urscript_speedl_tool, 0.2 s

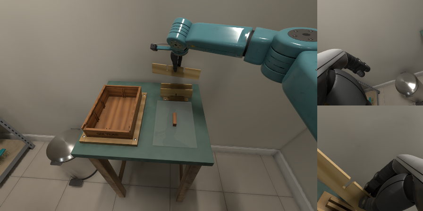R 78 349 580, 1 100 7, 24 -7 97, 0, tips 15 39 124, 20 53 125, 4 54 125. L -448 9 90, 0 100 0, 35 0 -94, 96, tips 15 12 123, 21 -106 124, 4 -106 125. Base. Head -20 46. Camera 480, 0 72 70, 100 0 0

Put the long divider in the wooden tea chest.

speedl(in_tool([0.023, -0.083, -0.003, -0.02, -0.07, 0.69]), a=5) # right
rq_move(255) # right
set_thumb([0.000, 0.000, 0.000]) # right
set_index([0.000, 0.000, 0.000]) # right
set_middle([0.000, 0.000, 0.000]) # right
speedl(in_tool([0.000, 0.000, 0.000, 0.00, 0.00, 0.00]), a=5) # left
rq_move(0) # left
set_thumb([0.000, 0.000, 0.000]) # left
set_index([0.000, 0.000, 0.000]) # left
set_middle([0.000, 0.000, 0.000]) # left
set_base([0.000, 0.000, 0.00])
set_head([0.00, 0.00])
